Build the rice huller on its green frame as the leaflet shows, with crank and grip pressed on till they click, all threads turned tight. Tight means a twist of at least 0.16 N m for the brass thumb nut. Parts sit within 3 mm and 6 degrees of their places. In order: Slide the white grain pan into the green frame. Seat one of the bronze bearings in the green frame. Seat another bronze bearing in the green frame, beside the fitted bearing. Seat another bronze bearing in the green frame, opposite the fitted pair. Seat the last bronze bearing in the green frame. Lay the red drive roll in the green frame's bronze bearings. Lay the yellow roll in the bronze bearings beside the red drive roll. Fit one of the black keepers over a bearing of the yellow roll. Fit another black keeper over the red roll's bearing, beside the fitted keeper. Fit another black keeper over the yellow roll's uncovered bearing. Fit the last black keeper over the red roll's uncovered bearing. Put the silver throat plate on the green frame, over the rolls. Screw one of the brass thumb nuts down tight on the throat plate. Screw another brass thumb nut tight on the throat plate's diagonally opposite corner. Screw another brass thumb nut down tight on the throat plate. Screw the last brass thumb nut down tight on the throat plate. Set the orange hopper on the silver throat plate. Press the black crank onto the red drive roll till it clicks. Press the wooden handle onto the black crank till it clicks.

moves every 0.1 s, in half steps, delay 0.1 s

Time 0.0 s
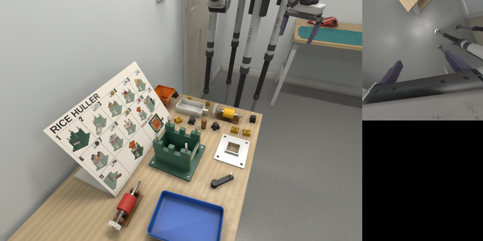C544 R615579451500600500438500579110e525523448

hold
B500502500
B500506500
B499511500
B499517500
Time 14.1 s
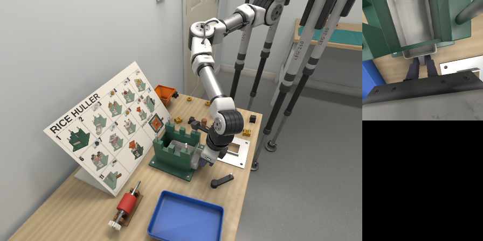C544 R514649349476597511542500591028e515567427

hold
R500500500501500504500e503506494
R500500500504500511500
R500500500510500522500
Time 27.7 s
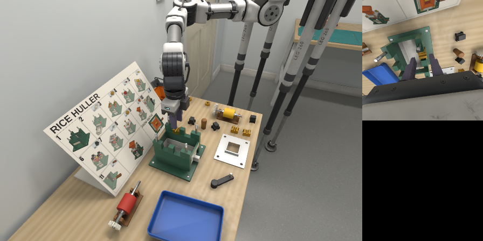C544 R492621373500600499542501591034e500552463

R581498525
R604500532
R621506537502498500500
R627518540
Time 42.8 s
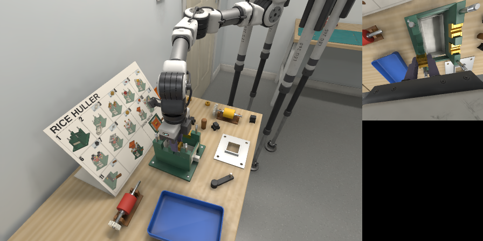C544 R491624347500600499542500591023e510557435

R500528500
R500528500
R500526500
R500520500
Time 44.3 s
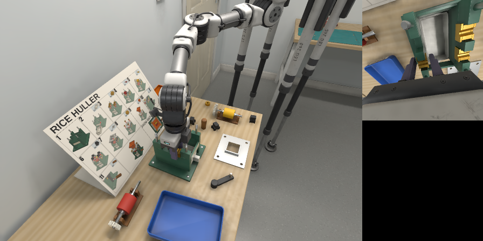C544 R491632347500600499542500591033e511561434

R500480500
R500460500
R500436502
R495414513500504500500
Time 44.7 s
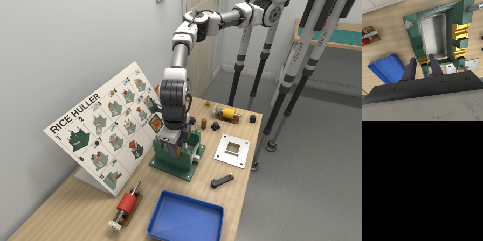C544 R491622347500600499542501591033e510557435

R490402531500512500500
R481398559500524500500
R473398589500538500500
R464406613500546498500
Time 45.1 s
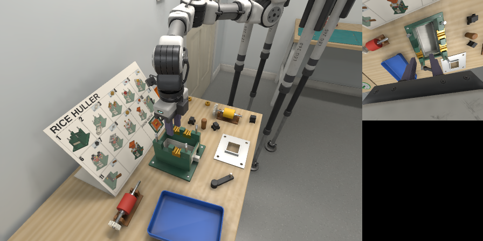C544 R488604358499600499556501583033e506545447

R462422625500552498500
R461446631500554498500
R461470633502554498500
R459488633502554498500
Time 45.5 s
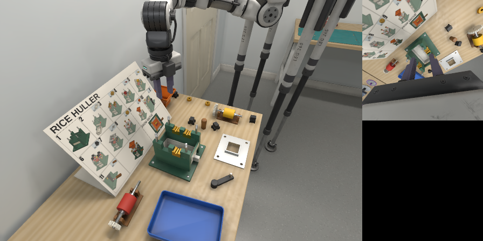C544 R479592388500600499585501553033e502536473

R461496633502556498500
R461500633500556500500
R461500631500554500500
R459502631500554498500
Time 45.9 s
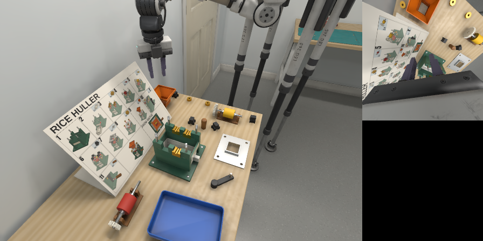C544 R471591416499600499599501516033e504533497

R459500631502554498500
R461508631502554498500
R461522629502552500500
R465546620500548500500
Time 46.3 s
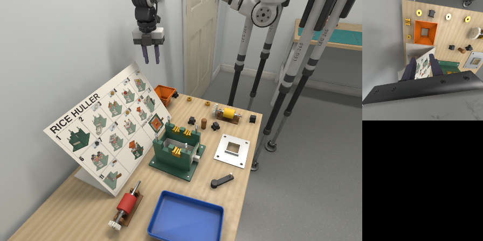C544 R465593439500600500598500482033e511533516

R469570602500542500500
R478588573500532498500
R486598544502518500500
R494598519502508500500
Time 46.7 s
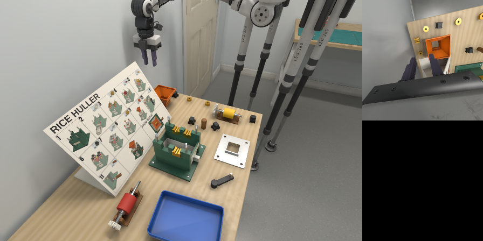C544 R460610456500600500591500460033e515540526

R499594506
R500576500
R500552500
R500528500
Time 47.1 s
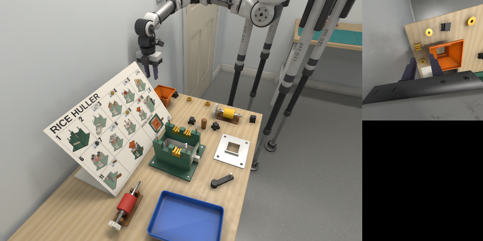C544 R460626457500600500591500459033e513548526

hold
hold
hold
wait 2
R493504503
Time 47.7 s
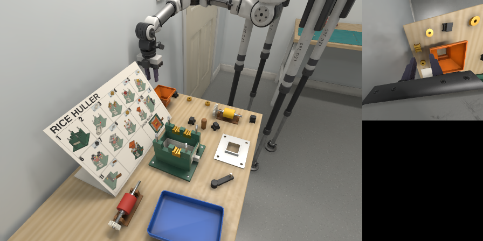C544 R460627457500600500591500459033e513548526

R489510506
R482522509
R479534512
R484548509
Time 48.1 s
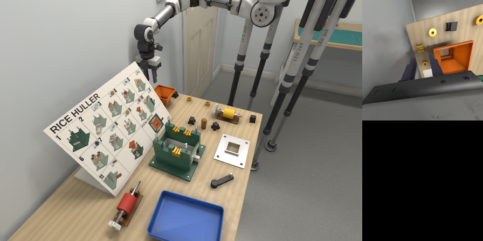C544 R456632458500600500591500459033e512551525

R493556505498502500500
R500562500
R500562500
R500560498
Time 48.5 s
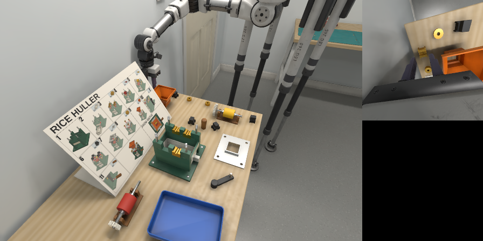C544 R455645459500600499591499458033e511558524

R498554498
R500540500
R500524502
R500512500
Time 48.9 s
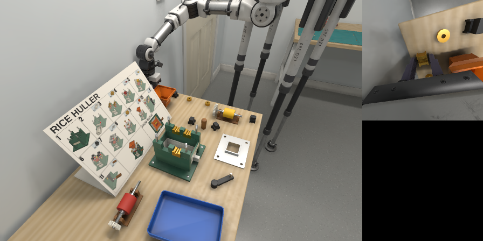C544 R455653459500600499591500458033e511563523

hold
R500500500
R500500500500500500466
hold
hold
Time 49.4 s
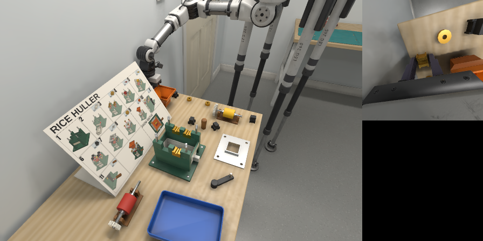C544 R455653459500600499591500458031e510563523

hold
hold
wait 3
R500490500
R500474500
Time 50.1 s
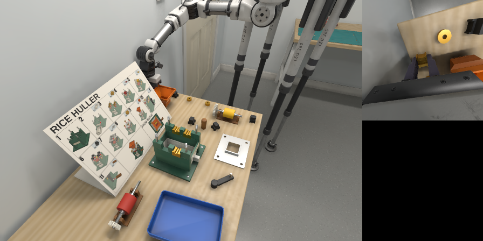C544 R455653459500600499591499458023e510563523

R500448502
R502428502
R500410502e508456512
R500404500e508454510
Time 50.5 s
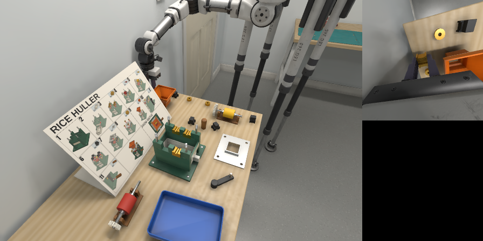C544 R455639459500600499591500458023e512555525

R500400498e509452508
R500400500
R505402497500498500500
R510404488500494500500
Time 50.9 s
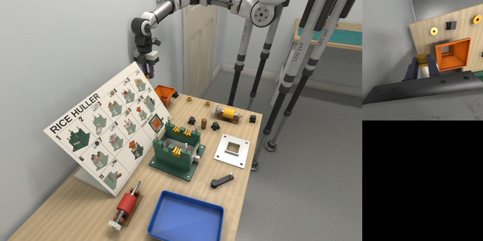C544 R456616459500600499591500459023e514545526

R524416468502484500500
R539432444500474500500
R554458417500462500500
R564478400500454500500
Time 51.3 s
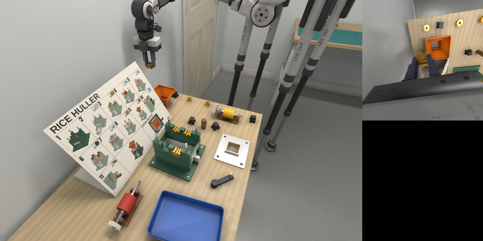C544 R463604448500600500597500475023e513537522

R564492388500450500500
R559498383500448500500
R553500380500448498500
R547500381500448500500
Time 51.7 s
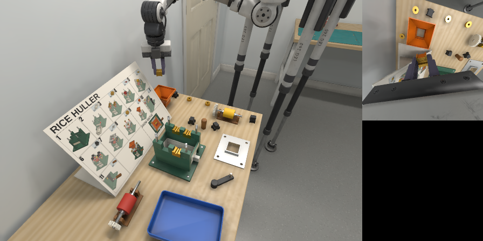C544 R475603424500600500599500512023e506537508

R539500379498448500500
R533500378498448500500
R526498375500448500500
R520500373500448500500
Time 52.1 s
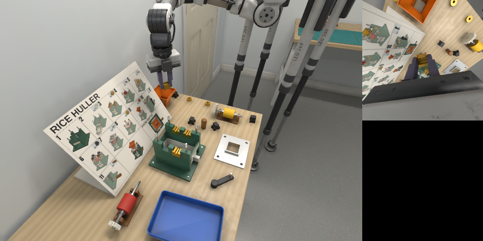C544 R482603399500600500588500547023e501540486

R514500370500448500500
R506500371498448500500
R500500370498450502500
R493502375500452502500
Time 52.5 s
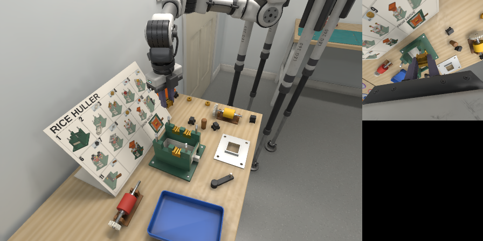C544 R484603368501600500561499579023e502544459

R490504390500458502500
R488510412500466502500
R488528445498478502500
R491548472498488502500
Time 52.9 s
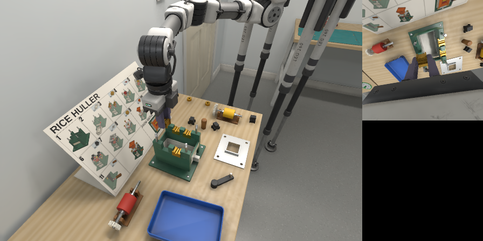C544 R482607352500600500543500590023e509548438

R493566493
R498572498500500500500
R500558500
R498538500
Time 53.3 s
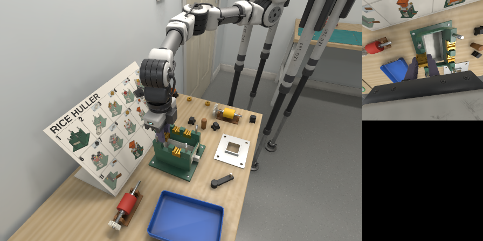C544 R481619351500600500542500591023e509555437

R500516502
R500504500
R500498500
hold
hold
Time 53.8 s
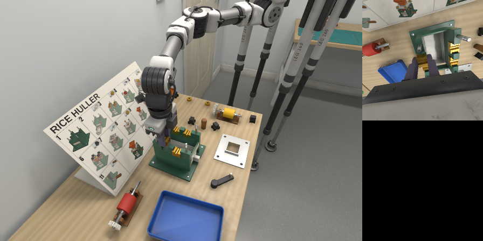C544 R481622352500600500542500591023e509556437

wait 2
R500502500
R500506500
R500514500500500498500
R500518500
R500524500
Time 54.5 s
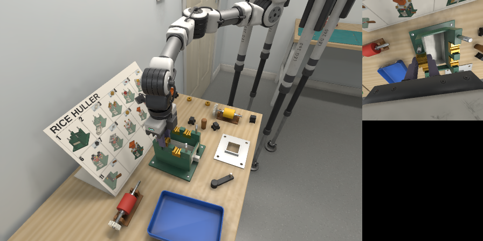C544 R481623352501600501542499591023e509557436

R500528500
R500530500
R500526500
R500520500
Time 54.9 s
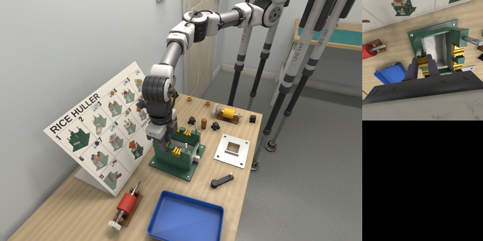C544 R481629352501600501542499591023e510560436

R500516500
hold
hold
hold
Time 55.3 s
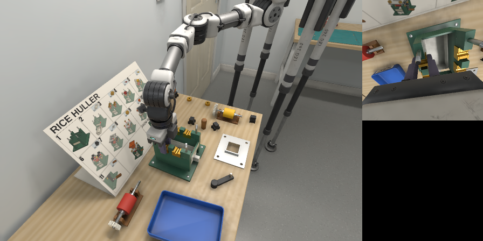C544 R481632352501600500542499591023e510561436

R500500500500500500510
hold
hold
hold
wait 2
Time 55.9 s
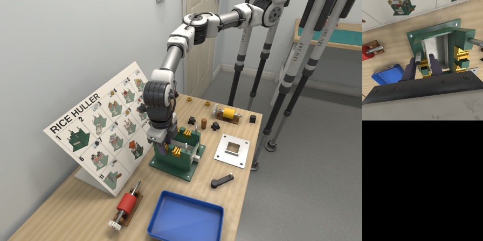C544 R481632352501600500542499591033e510561436

R500496500
R500486500
R500466500
R500446502
R500430500
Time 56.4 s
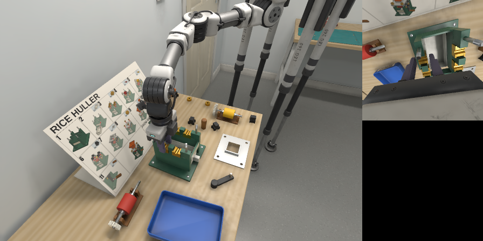C544 R481626352501600500542499591033e509558436

R500420500
R500426500
R500444500
R500466500
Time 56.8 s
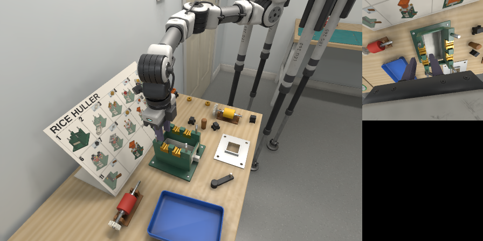C544 R481611352501600500542499591033e510551437

hold
R500498500
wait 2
B500501499
B499504498
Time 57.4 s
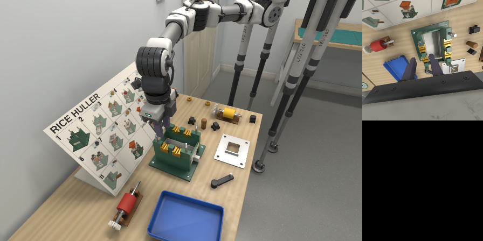C544 R481609352501600500542499591033e510550437

B497508495
B495513492
B494518489
B492523487
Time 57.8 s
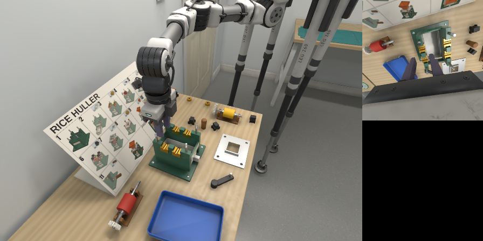C544 R482609352501600500544499590033e512550437

B491527485
B490530482
B489534480
B488537478
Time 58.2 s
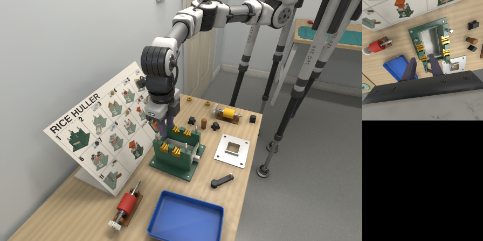C544 R485609353501600500548499588033e519550436

B487540477
B487542476
B486543475
B486545474
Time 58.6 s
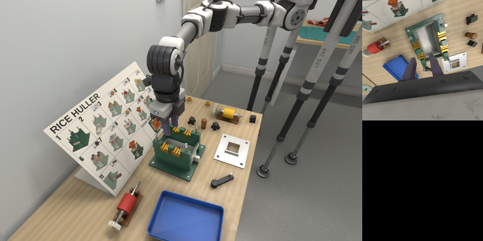C544 R488609353501600500554499584033e529550434

B485546473
B485546473
B485546473
B486545473
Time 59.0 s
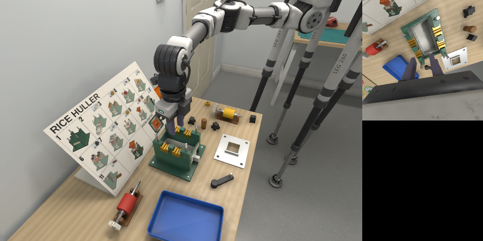C544 R493609354501600500561499579033e539550431

B486545474
B486543475
B487541476
B488538477
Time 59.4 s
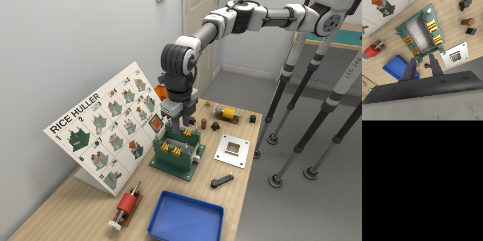C544 R497609354501600500566499575033e549550427

B489535479
B489532481
B490528484
B492524486
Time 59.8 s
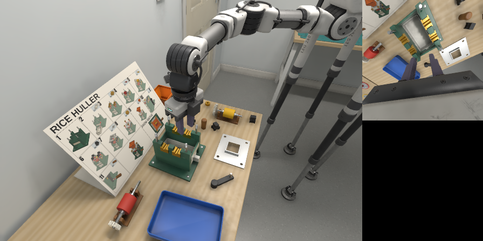C544 R500609354501600500570499571033e556550425

B494520488
B495516490
B496511493
B498506497
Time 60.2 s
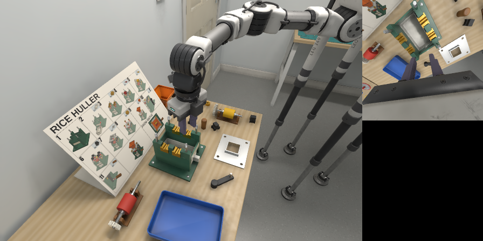C544 R502609354501600500573499569033e559550423

B499503499
B501503498
B503507496
B505512494
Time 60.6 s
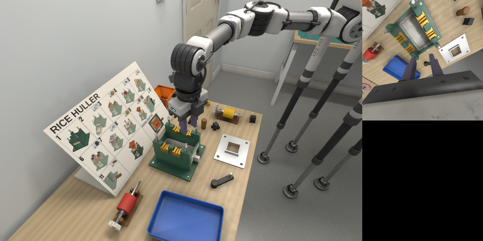C544 R501609354501600500573499568033e559550422

B506516492
B508520490
B510524487
B512527485
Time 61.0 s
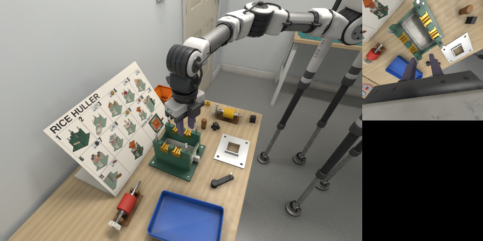C544 R498609352501600500575499567033e558550418

B513531484
B514534483
B515537481
B516539479
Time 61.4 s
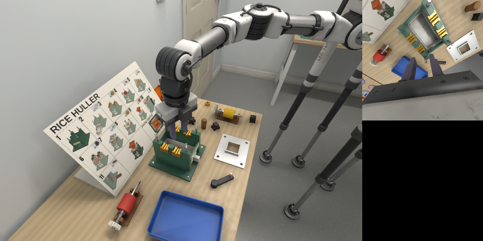C544 R492609348501600500578499563033e555550411

B517541478
B518542477
B519544476
B520545475
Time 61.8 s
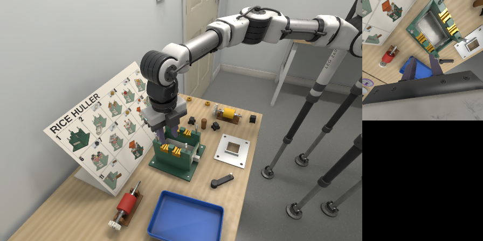C544 R483609343501600500582499557033e550550402

B520546475
B520546476
B520546476
B519545476
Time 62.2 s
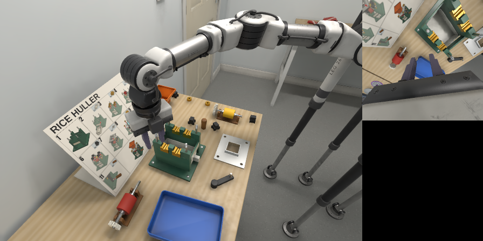C544 R474609339501600500585499552033e544550392

B519544476
B518543477
B518541478
B516539479
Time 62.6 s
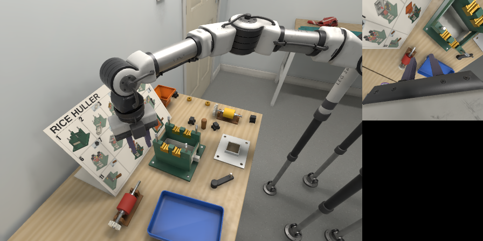C544 R465609335501600500589499546033e538550384

B515536481
B514534482
B513531484
B512527485
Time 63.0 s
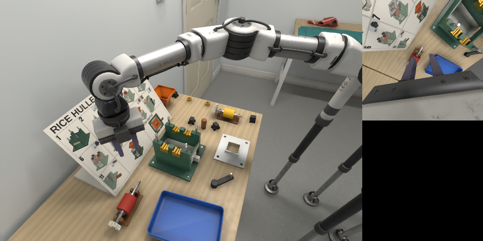C544 R457609333501600500591499541033e533550378

B510523487
B508519489
B506516492
B505512494
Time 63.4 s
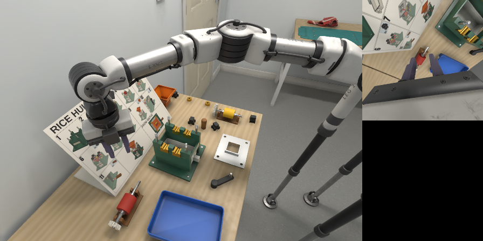C544 R452609332501600500593499538033e530550374

B503507496
hold
hold
hold
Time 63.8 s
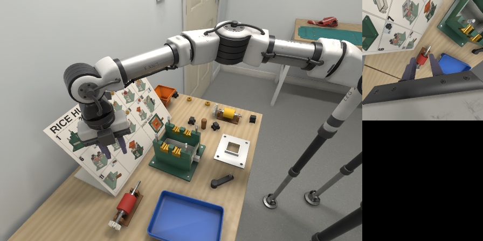C544 R450609332501600500593499537033e529550374

hold
hold
R501508494500492500500
R503520486500482500500
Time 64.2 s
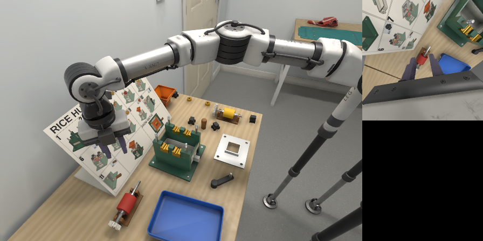C544 R450610331501600500592499538033e529550374

R506540471500466500500
R506556458500452500532
R508570445500436502500
R510576437500426502500
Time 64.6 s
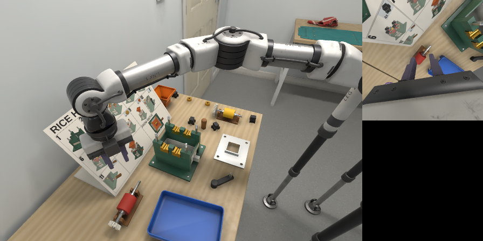C544 R451618325501600500579499561033e528556370

R511576439500428500500
R510566449500440500500
R507546465500458502500
R502528480500474502500
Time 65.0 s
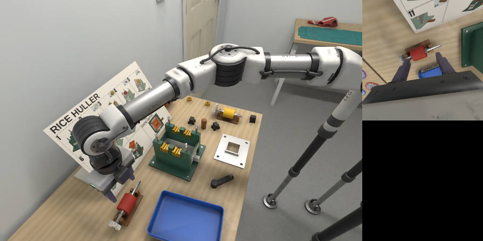C544 R453633313501600501543499590065e527563363

R502512490500488500500
R501504496
hold
hold
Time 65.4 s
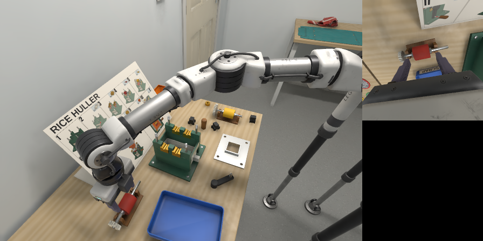C544 R454635311500600501535499594065e527564362

hold
R498506500
R498516500
R498528498498498500500
R496534497
